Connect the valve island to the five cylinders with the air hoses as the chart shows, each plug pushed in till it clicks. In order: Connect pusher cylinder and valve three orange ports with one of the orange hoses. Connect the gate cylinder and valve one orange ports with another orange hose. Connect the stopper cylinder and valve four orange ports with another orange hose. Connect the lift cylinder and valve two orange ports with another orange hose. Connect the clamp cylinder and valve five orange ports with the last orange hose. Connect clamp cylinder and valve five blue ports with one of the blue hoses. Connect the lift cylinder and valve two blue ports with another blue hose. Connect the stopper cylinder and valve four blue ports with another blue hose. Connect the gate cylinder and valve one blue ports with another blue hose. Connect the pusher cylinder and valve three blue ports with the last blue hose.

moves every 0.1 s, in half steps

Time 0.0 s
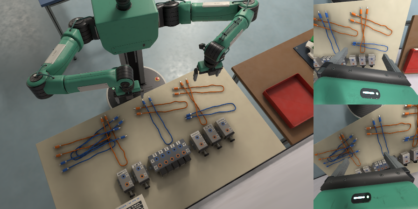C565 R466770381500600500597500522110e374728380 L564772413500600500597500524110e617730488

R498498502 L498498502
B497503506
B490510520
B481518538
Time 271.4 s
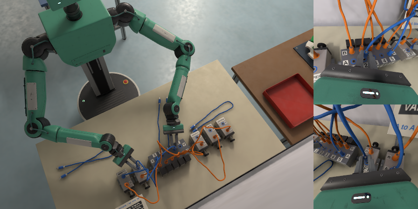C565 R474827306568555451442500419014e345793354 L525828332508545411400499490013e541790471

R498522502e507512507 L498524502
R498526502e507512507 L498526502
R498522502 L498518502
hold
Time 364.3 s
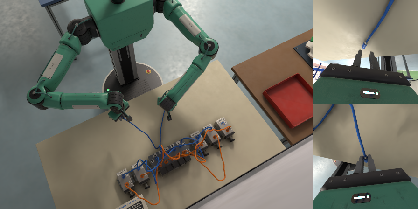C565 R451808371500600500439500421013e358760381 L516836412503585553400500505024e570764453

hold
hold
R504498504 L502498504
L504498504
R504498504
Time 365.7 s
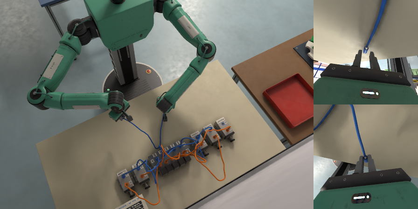C565 R452808371500600500439500421013e359760380 L517843413514583554403500524024e566767451

L502524504
L502518504
hold
hold
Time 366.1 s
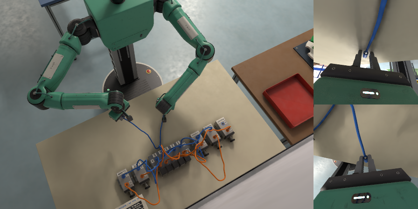C565 R452808371500600500439500421013e359760380 L517847414515583554404500526024e566769451

hold
L502500504500500500476
hold
hold
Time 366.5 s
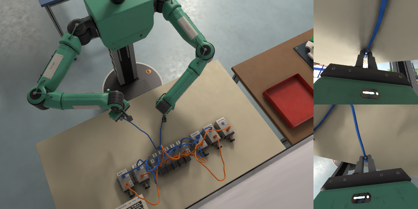C565 R452808371500600500439500421013e359760380 L517847414515583554404500527013e566769451

hold
L500498502
R502496502 L500494502
R512498497498500498500 L500474502
R523500490496500496500 L502450502498500500500
R538502483495500493500 L508424501488496503500
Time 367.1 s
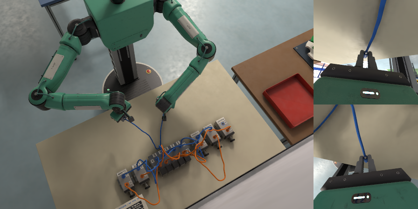C565 R455808369502600499439500421013e361760380 L517840414515584553404500527013e567766451

R546502478491500489500 L516408497473492506500
R557504471486500483500 L535412491459488510500
R565506468482500478500 L551428489449486511500
R567508466478498474500 L566448486443484513500
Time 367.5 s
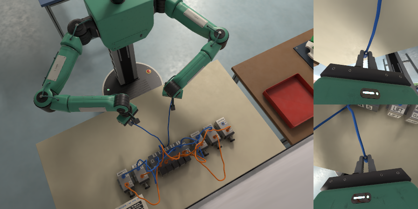C565 R468810362515598489439500421013e366763378 L526823411505597524402501518013e582754463

R567508466477498470500 L576460485441484511500
R563510466477500468500 L582470484441484509500
R559510465475500468500e502518502 L586474484439484506500e567498621
R557510465475500468500e506526503 L592480482439484504500e555506626
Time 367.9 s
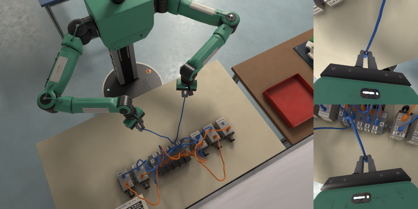C565 R481812354536589473439500421013e368767378 L544817407499598480400500505013e599752488

R557510467475498468500e504522502 L596482481440486502500e545514621
R557514467475498468500e509542507 L600486479442486501500
R555514467475500468500 L603488475442484501500
R553520469477500470500 L607494470444484499500
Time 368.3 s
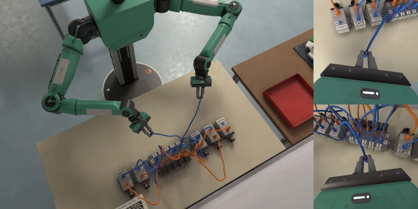C565 R493816347555573459440500420013e369775380 L566814402503581442400500494013e606756513

R551522467479500470500 L608500466446486497500
R547524470480500474500 L609512456450488495500
R541524472484500480500 L603526449456488496500
R534524477489498487500 L579538447470492495500e493546489
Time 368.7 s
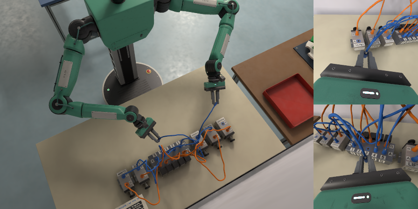C565 R503821341565558451440500420013e374785382 L588818393511558419401499486013e607764525

R526524480495500491500e526520500 L553544449482494496500e491538467
R519520486e524512498 L530540455e490530459
R513514491 L513532465
R506508497 L504520480
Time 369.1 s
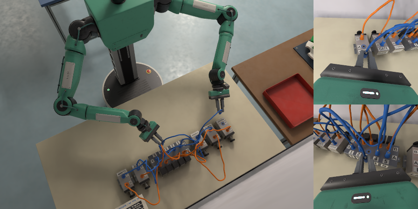C565 R508826338567556450440500420013e378788382 L594826384513554417401500484013e605770519

hold
hold
hold
hold
hold
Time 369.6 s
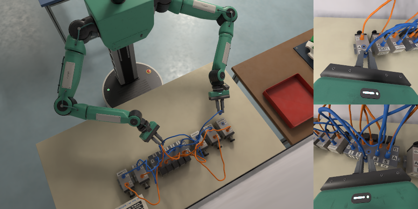C565 R508826338567555450440500420013e379789382 L594826384514554417401500484013e605771518

R496498500 L494498497
R494498499
hold
hold
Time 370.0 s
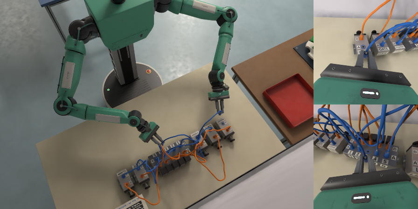C565 R507826337567556450440500420013e378788382 L594826384514554417401500484013e605771517

hold
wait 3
R509496491 L503496488
R520496480 L509494473500500502500
R531496469498500498500 L514494457498500504500
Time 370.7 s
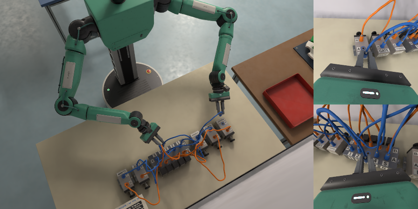C565 R509825335567556450440500420013e381788381 L595826381513554417401499484013e605771515

R536498463498500496500 L517496449
R529500469 L514502457
R520506478 L509504469498498500500e491498463
R509512491498500498500 L503510484e492504475
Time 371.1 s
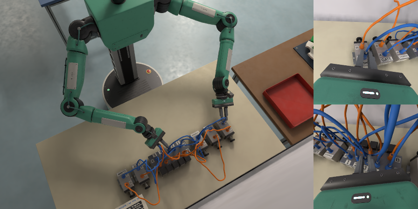C565 R516826328568554450440501420013e388789380 L598827372513553416401498484013e603771507

R502516498 L498514496e493510485
R498522502 L498524502e493520491
R498526502 L498524502
R498522502 L498520502
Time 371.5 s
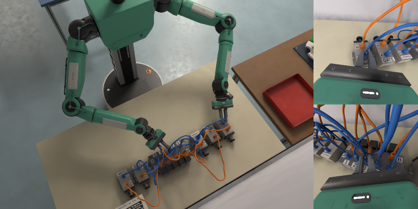C565 R516829328568552449440501420013e389791382 L598830371513552415401498483013e602774506

hold
hold
hold
L498510500
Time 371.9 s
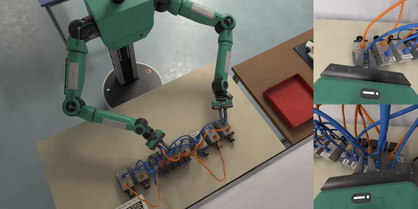C565 R516830328569552449440501420013e389792382 L598831371513551415401498483013e602775506

hold
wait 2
R500512502 L498512500
R498520502504502504500 L498520502504500502500
R498530504506502505500 L498530504506500503500
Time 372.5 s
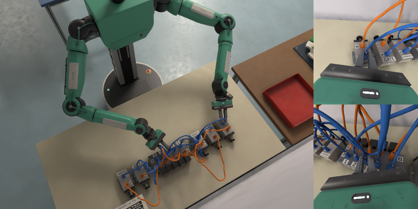C565 R516830328568552449440501420013e389792382 L598831371513551415401498483013e602775506

R498536504e510498497 L498536504
R498538504e508498497 L498540504
R498532504505500507500e506500499 L498532504
Re506502501
